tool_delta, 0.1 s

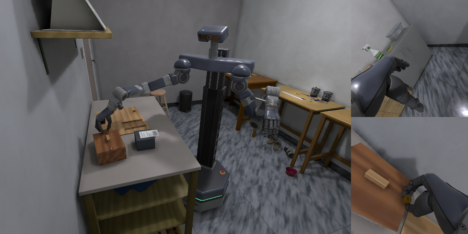R -404 581 989, 0 100 0, -88 0 -48, 13, tips 7 32 124, 30 56 124, 12 64 124, -10 41 63, -22 40 56. L 500 508 888, -6 98 -19, 28 20 94, 96, tips 15 12 123, 21 -106 124, 4 -106 125, -13 -107 122, -28 -104 102. Base. Camera 680, 1 44 90, 100 -3 0

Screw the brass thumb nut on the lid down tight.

R500500500500500500487t511516496i495494498m497489497r500500500l501500499 L500500500 B500500500
